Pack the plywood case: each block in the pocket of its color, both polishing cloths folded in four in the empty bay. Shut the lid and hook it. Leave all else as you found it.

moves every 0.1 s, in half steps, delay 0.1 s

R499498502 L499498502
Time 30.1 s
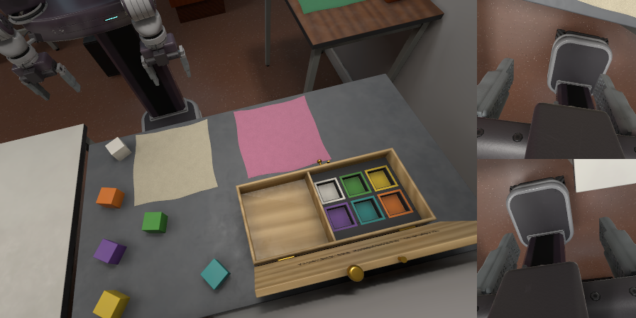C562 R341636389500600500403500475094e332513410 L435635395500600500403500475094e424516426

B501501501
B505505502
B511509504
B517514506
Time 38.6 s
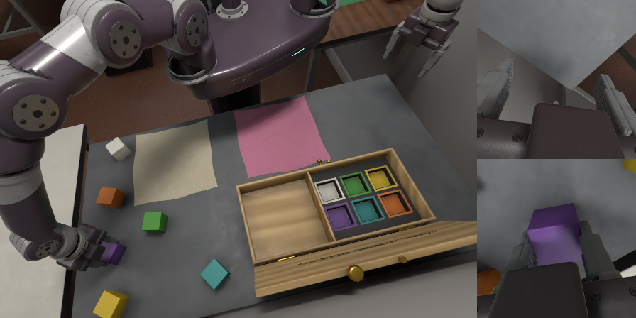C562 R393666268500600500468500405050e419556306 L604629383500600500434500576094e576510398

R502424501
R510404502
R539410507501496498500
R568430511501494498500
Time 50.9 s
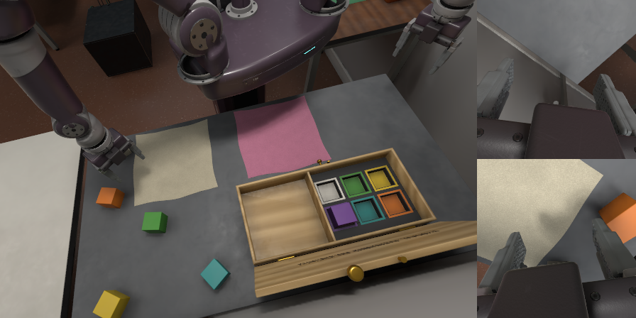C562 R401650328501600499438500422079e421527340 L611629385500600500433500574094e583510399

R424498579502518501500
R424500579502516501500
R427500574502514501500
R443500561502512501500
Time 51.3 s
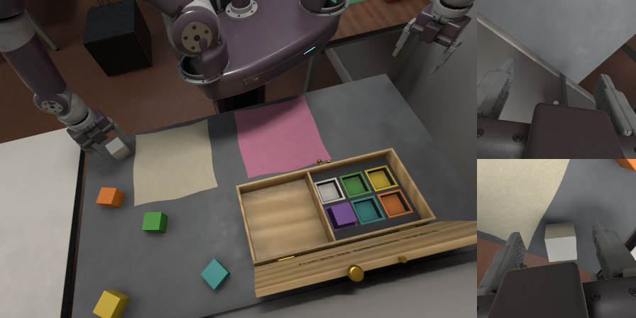C562 R385650345501600499429500430079e412529353 L611629385500600500433500574094e583510399

R460500543502510501500
R478498521
hold
hold
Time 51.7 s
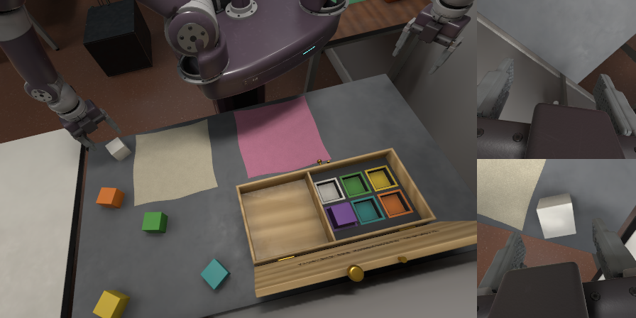C562 R379651351501600499426500433079e410531357 L611629385500600500433500574094e583510399

R502498501502500501500
hold
hold
hold
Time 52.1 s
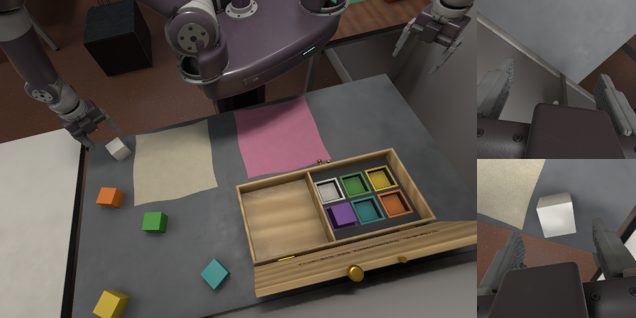C562 R379651351500600500426500433079e410530357 L611629385500600500433500574094e583510399

hold
R503500499
hold
R503498499
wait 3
R497512505
R492526509
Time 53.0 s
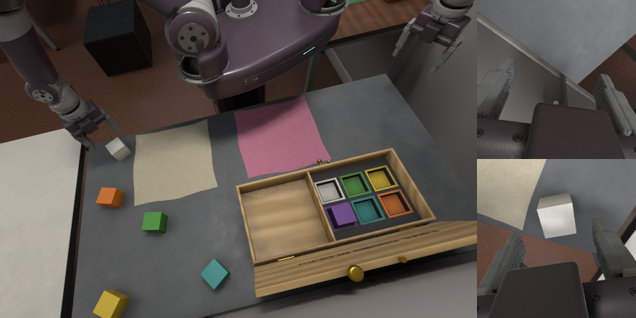C562 R379651351500600500426500433079e409531357 L611629385500600500433500574094e583510399

R492536509500498500500
R497542505
R499544502
R502542501
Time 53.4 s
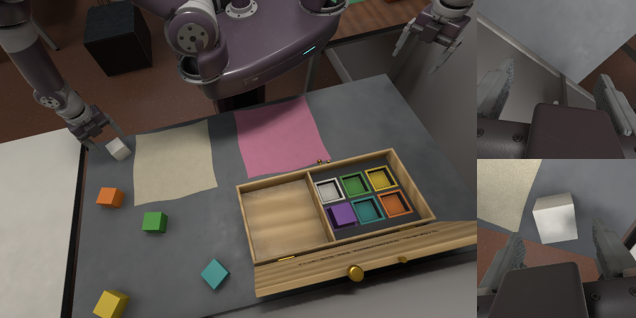C562 R378660353501600500426501433079e405539357 L611629385500600500433500574094e583510399

R502538501
R502530501
R500516500
hold
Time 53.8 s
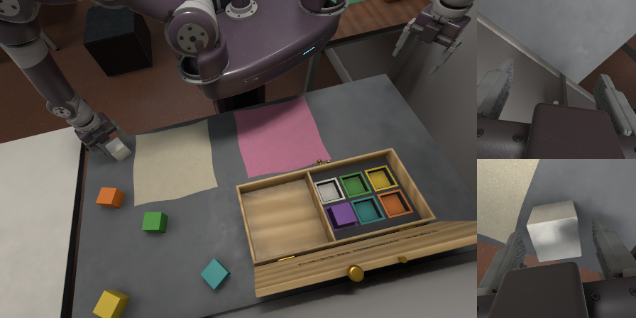C562 R378668353501600500426501433079e402545357 L611629385500600500433500574094e583510399

R503498499
R503498499499500502460
R502498501499500502460
R502498501500500500460
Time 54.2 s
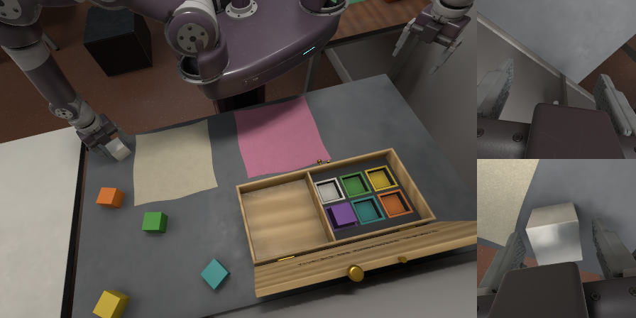C562 R378668353500600500426500433056e402545357 L611629385500600500433500574094e583510399

R500498500500500500490
R500494500500500500490
R502478501500500500490
R503456499
